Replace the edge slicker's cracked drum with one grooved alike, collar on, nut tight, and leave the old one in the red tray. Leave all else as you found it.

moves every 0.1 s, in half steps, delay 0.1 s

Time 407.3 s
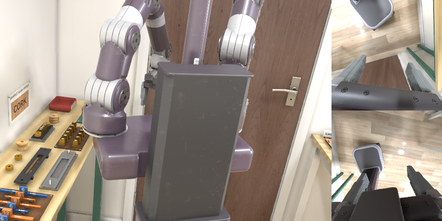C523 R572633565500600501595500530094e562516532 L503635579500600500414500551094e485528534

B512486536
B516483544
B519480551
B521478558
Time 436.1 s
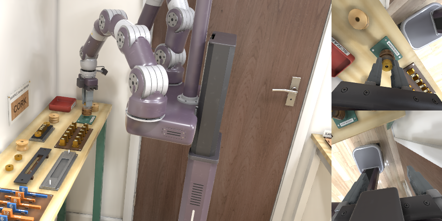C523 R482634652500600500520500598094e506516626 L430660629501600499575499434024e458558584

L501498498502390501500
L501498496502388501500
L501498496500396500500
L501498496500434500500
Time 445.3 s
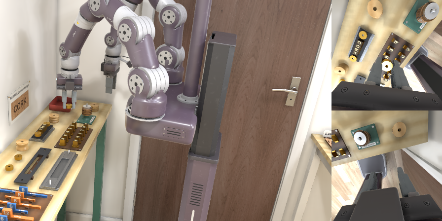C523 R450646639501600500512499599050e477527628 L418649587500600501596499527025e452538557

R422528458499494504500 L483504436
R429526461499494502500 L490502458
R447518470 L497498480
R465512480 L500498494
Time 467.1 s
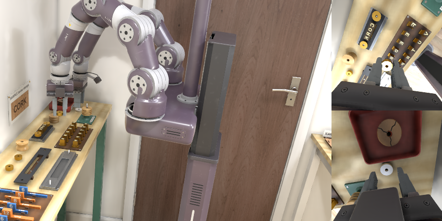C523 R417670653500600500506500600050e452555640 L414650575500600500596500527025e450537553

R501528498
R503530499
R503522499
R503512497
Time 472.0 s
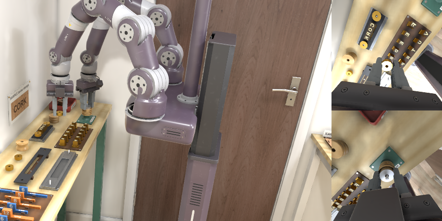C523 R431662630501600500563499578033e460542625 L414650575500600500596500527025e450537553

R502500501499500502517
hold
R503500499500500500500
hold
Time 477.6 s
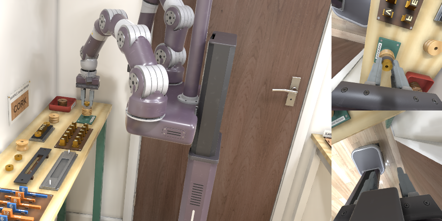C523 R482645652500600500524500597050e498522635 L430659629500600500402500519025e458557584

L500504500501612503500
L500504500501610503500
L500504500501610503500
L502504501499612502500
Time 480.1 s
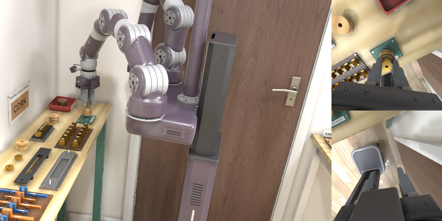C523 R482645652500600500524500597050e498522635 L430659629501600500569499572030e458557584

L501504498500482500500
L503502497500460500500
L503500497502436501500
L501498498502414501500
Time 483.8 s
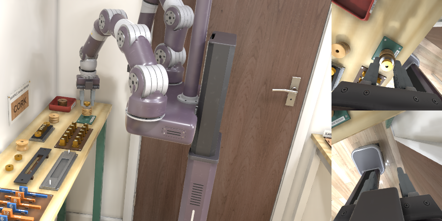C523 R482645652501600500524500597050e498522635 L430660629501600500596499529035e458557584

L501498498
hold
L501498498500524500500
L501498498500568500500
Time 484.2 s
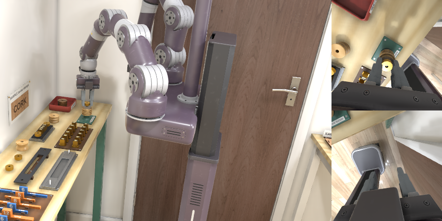C523 R482645652500600500524500597050e498522635 L430660629501600500596499527024e458557584

L501498498499600502500
L501498498499610502500
L501498498500610500500
L501498498500610500500
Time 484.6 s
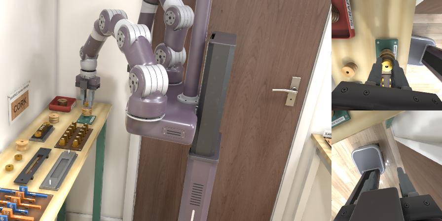C523 R482645652501600500524500597050e498522635 L430660629501600499590499456024e458558584

L501498498500610500500
L501498498500610500500
L501498498500610500500
L501500498500610500500
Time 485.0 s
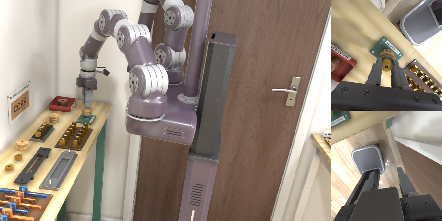C523 R482645652500600500524500597050e498522635 L430660629501600499529499404024e458558584

L501500498500610500500
L500500500499610502500
L500500500499610502500
L500500500500610500500
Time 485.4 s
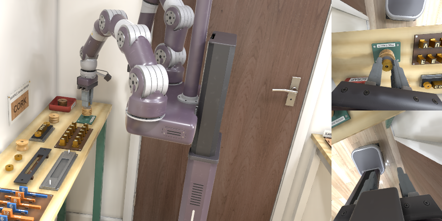C523 R482645652500600500524500597050e498522635 L430660629500600499450499413024e458558584

L500500500500612500500
L500500500501610503500
L500500500501610503500
L502500501500610500500
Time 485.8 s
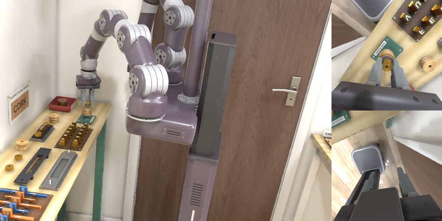C523 R482645652500600500524500597050e498522635 L430660629500600500403499478024e458558584

L501500498500610500500
L501500498499610502500
L501500498499610502500
L501500498500610500500
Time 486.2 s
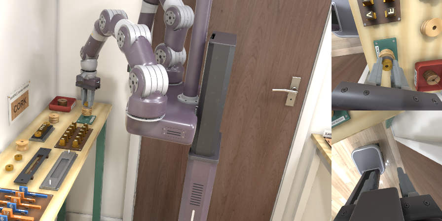C523 R482645652500600500524500597050e498522635 L430660629500600500418500557023e458558584

L501500498500610500500
L501500498501610503500
L501500498502610501500
L501500498500610500500
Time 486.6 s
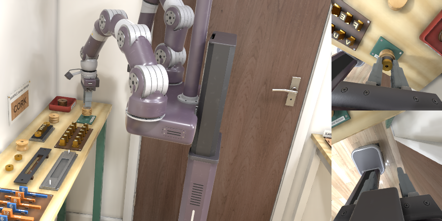C523 R482645652500600500524500597050e498522635 L430660629500600500485500599023e458557584

L501500498499610502500
L500500500499610502500
L500500500500586500500
L500500500502542501500
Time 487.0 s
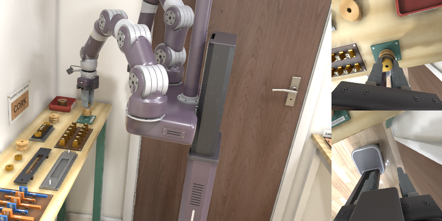C523 R482645652500600500524500597050e498522635 L430660629500600500560500580023e458558584

hold
hold
L501498498500500500500
hold
hold
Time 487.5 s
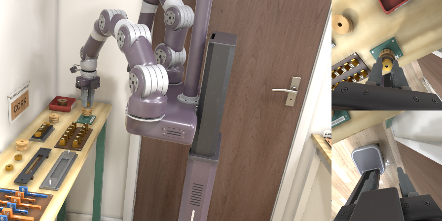C523 R482645652500600500524500597050e498522635 L430660629500600500569500572023e458557584

hold
L500498500500492500512
L500500500502480501500
L503500499500458500500
L503498497500436500500
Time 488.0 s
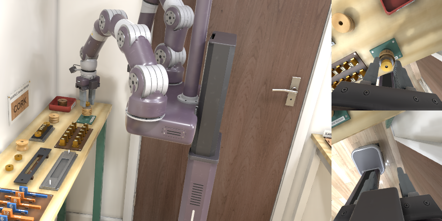C523 R482645652501600500524500597050e498522635 L430660629500600500561500579035e458558584

L501498498500412500500
L501498498501396498500
L501498498501390498500
L501498496500390500500
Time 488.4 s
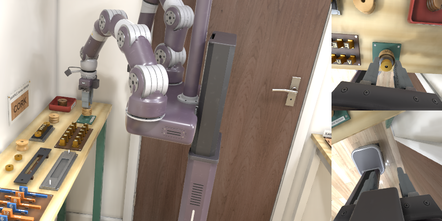C523 R482645652500600500524500597050e498522635 L430660629500600500498500600035e458558584

L501498496500388500500
L503498499500388500500
L501498498500388500500
L501498498500388500500
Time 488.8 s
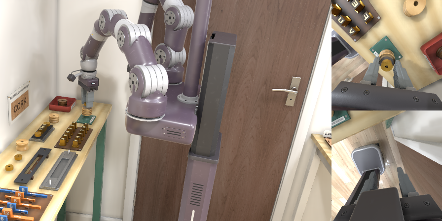C523 R482645652501600500524500597050e498522635 L430660629500600500425500566035e458558584

L501498498500388500500
L503498497500388500500
L501498496503388499500
L501498498503388499500
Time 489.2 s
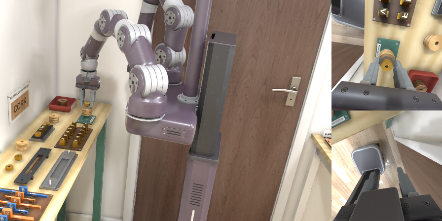C523 R482645652501600500524500597050e498522635 L430660629500600499401500488035e458557584

L501498498500390500500
L503498499500390500500
L503498499501388498500
L501498498501388498500
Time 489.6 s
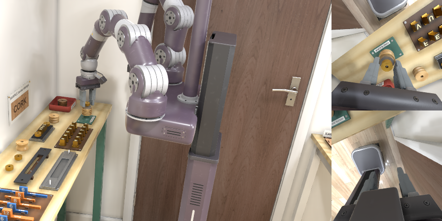C523 R482645652501600500524500597050e498522635 L430660629500600500441499419035e458558584

L501498498500388500500
L501500498502388501500
L501500496502388501500
L501498496501388498500
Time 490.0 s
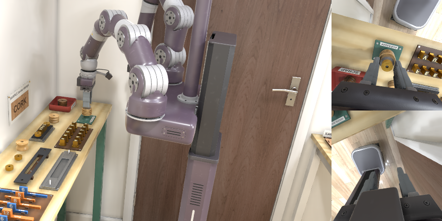C523 R482645652501600500524500597050e498522635 L430660629500600500521500402035e458558584

L503496499501390498500
L503498499500390500500
L501498498500388500500
L501498498502388501500
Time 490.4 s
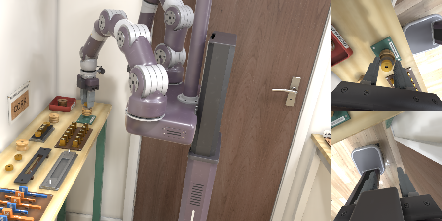C523 R482645652501600500524500597050e498522635 L430660629501600499586499449035e458558584

L501498498502388501500
L503498499500396500500
L501498498500436500500
L501498498500476500500
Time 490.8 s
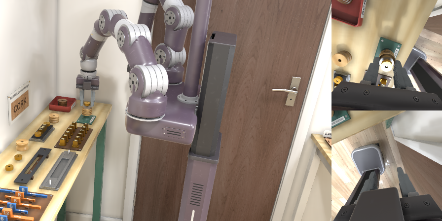C523 R482645652501600500524500597050e498522635 L430660629500600500597500524035e458558584

hold
hold
L501498496500500500465
hold
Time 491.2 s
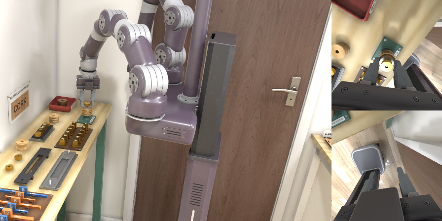C523 R482645652501600500524500597050e498522635 L430660629500600500596500528035e458558584

L503498499
hold
L503498499500508500500
L503498499500546500500
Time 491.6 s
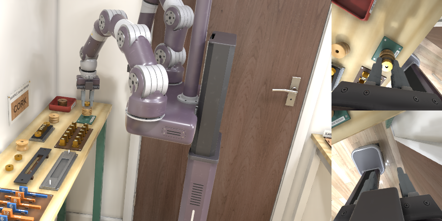C523 R482645652501600500524500597050e498522635 L430660629500600500596500528024e458558584

L503498499500588500500
L503498499501606503500
L503498499501610503500
L503498499500610500500
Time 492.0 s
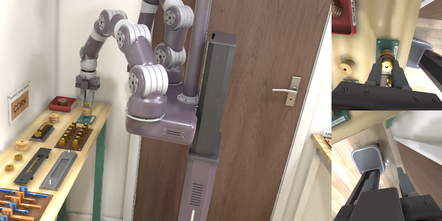C523 R482645652501600500524500597050e498522635 L430660629500600500594500466024e458558584

L503498499500612500500
L503498499500610500500
L501498498499610502500
L501498498499610502500
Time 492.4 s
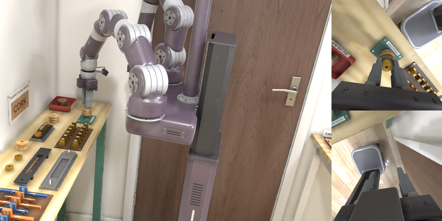C523 R482645652501600500524500597050e498522635 L430660629500600500539500408024e458558584

L501498498500610500500
L501500498500610500500
L501500498500610500500
L501500498500610500500
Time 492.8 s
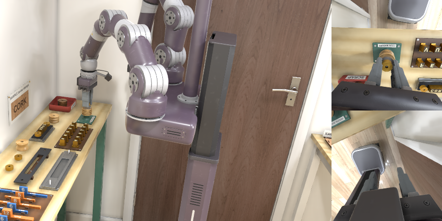C523 R482645652500600500524500597050e498522635 L430660629500600500458500409024e458558584

L501500498500610500500
L501500498499612502500
L503500499499612502500
L503500499500612500500
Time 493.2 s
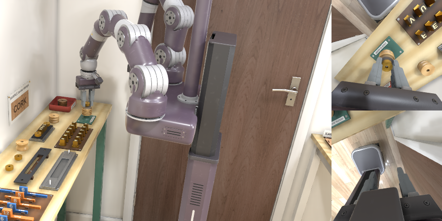C523 R482645652501600500524500597050e498522635 L430660629500600500405500469024e458558584

L503500499500610500500
L501500498500610500500
L501500498500610500500
L501500498499608502500
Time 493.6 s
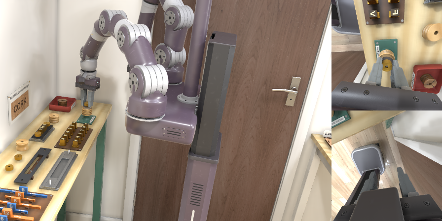C523 R482645652500600500524500597050e498522635 L430660629500600500413500549023e458558584

L501500498499608502500
L501500498500610500500
L501500498500612500500
L501500498499610502500
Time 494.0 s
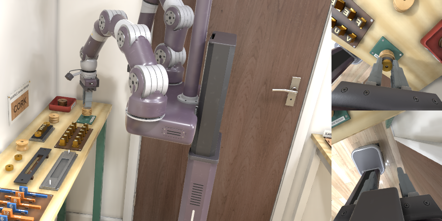C523 R482645652500600500524500597050e498522635 L430660629500600500476500597023e458558584

L503500499499610502500
L503500499500610500500
L503500499500602500500
L503500499500566500500
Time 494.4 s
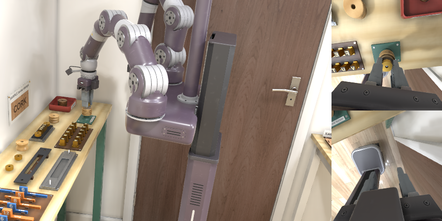C523 R482645652501600500524500597050e498522635 L430660629500600500554500584023e458558584

L503500499500524500500
hold
hold
L501498498500500500500
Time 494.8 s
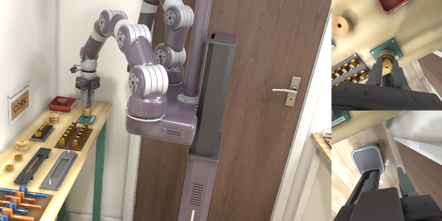C523 R482645652501600500524500597050e498522635 L430660629500600500570500571023e458558584

hold
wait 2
L503498499500492500512
L503500499500480500500
L501500498500458500500
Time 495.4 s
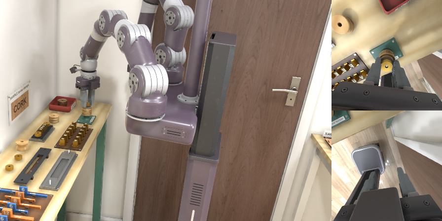C523 R482645652501600500524500597050e498522635 L430660629500600500565500576035e458558584

L501498498502436501500
L501498496502416501500
L501498496500402500500
L501498498500396500500
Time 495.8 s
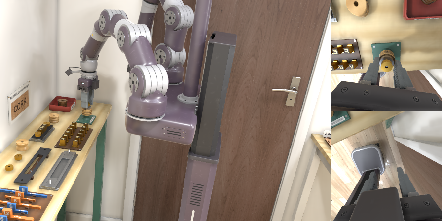C523 R482645652501600500524500597050e498522635 L430660629500600500512500599035e458558584

L503498499500396500500
L503498499501396498500
L501496498501396498500
L501498496500396500500
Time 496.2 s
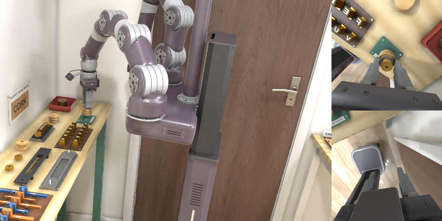C523 R482645652500600500524500597050e498522635 L430660629500600500439500579035e458558584

L501498496500398500500
L501498496500396500500
L501498498500396500500
L503498499500398500500
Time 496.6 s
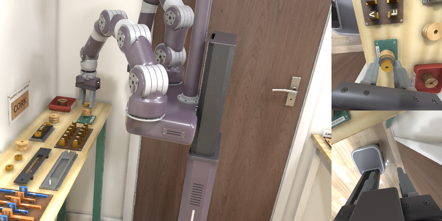C523 R482645652501600500524500597050e498522635 L430660629500600499401500514035e458558584

L503498499501396498500
L501498498503396499500
L501498496502396501500
L501498496500396500500
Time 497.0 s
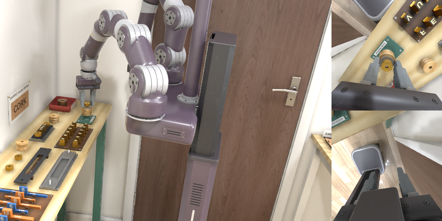C523 R482645652501600500524500597050e498522635 L430660629500600500420500441035e458558584

L501498498501396498500
L501498498501398498500
L503498499500396500500
L503498499500396500500
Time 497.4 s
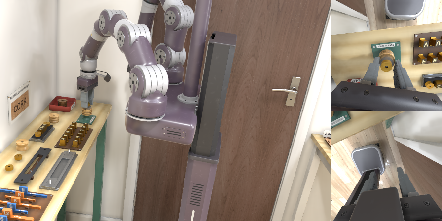C523 R482645652501600500524500597050e498522635 L430660629500600500484500401035e458558584

L501498498500396500500
L501496496502396501500
L501498498502396501500
L501498498501398498500
